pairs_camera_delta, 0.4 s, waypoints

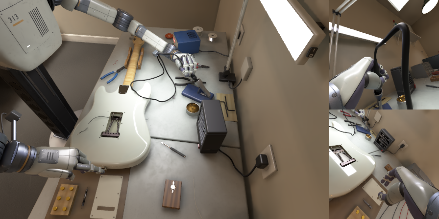R -259 170 540, 1 61 80, 98 -17 12, 27, tips 14 27 124, 22 69 127, 4 67 126, -14 124 114, -22 42 51. L 102 -161 858, 23 94 -25, -37 33 87, 0, tips 14 -50 121, 21 -49 124, 4 -49 123, -13 -59 120, -28 -46 107. Base. Camera 716, 0 -61 -79

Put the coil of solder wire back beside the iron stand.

R: position x=+0 y=+0 z=+0 rotation rx=+0.0 ry=+0.0 rz=+0.1 thumb thumb_x=+0 thumb_y=+0 thumb_z=+0 index index_x=+0 index_y=+0 index_z=+0 middle middle_x=+0 middle_y=+0 middle_z=+0 ring ring_x=+0 ring_y=+0 ring_z=+0 little little_x=+0 little_y=+0 little_z=+0 | L: position x=+7 y=+7 z=+3 rotation rx=+0.1 ry=-0.1 rz=-0.1 thumb thumb_x=+13 thumb_y=-32 thumb_z=-21 index index_x=-2 index_y=+22 index_z=-13 middle middle_x=+1 middle_y=+8 middle_z=-5 ring ring_x=+2 ring_y=+8 ring_z=-3 little little_x=+2 little_y=+1 little_z=+0 | base forward=+0 left=+0 turn_left=+0.0
